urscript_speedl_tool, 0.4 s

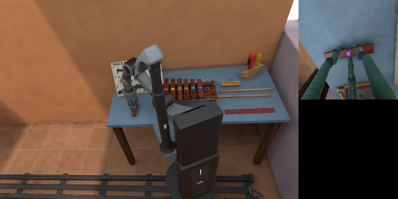R -321 1306 1146, -1 100 0, -44 0 90, 48. Base. Camera 1329, -11 73 68, 99 15 0

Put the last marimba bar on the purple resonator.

speedl(in_tool([-0.116, -0.027, -0.198, 0.11, 0.01, 0.00]), a=5)
rq_move(177)
set_base([0.000, 0.000, 0.000])
